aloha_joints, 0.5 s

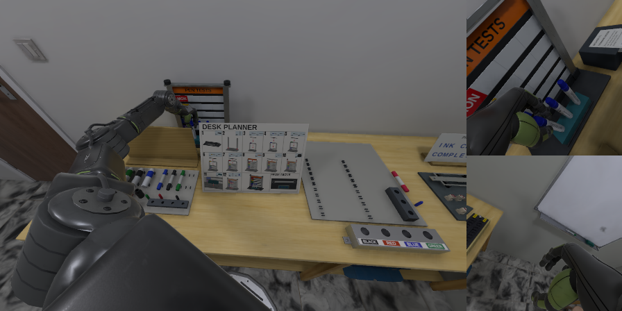R joints 94 69 -61 66 40 -104 56, 459 -657 415, -1 -1 -100, 23 -97 1, 46, tips 15 16 124, 24 77 126, 7 77 126, -10 40 66, -22 39 60. L joints 42 64 -35 57 76 -52 -12, 532 597 126, -1 0 -100, -99 -12 1, 7, tips 15 -34 124, 24 -55 125, 6 -57 125, -10 -43 56, -22 -42 51. Torso joints 467. Base. Head 34 48. Camera 88 44 655, 55 38 -74, 56 -83 0
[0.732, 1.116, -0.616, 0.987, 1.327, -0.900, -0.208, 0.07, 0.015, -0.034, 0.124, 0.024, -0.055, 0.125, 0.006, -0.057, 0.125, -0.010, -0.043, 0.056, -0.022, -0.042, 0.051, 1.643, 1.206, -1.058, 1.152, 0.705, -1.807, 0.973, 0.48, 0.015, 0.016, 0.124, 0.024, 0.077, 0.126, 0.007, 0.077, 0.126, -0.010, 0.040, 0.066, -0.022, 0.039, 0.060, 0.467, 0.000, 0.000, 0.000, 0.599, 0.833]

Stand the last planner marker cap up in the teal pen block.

[0.734, 1.114, -0.617, 0.983, 1.328, -0.904, -0.211, 0.16, 0.015, -0.030, 0.125, 0.024, -0.061, 0.125, 0.006, -0.063, 0.125, -0.010, -0.043, 0.056, -0.022, -0.042, 0.051, 1.643, 1.206, -1.058, 1.152, 0.705, -1.807, 0.973, 0.64, 0.015, 0.008, 0.124, 0.024, 0.085, 0.126, 0.007, 0.085, 0.126, -0.010, 0.040, 0.066, -0.021, 0.039, 0.060, 0.467, 0.000, 0.000, 0.000, 0.599, 0.833]
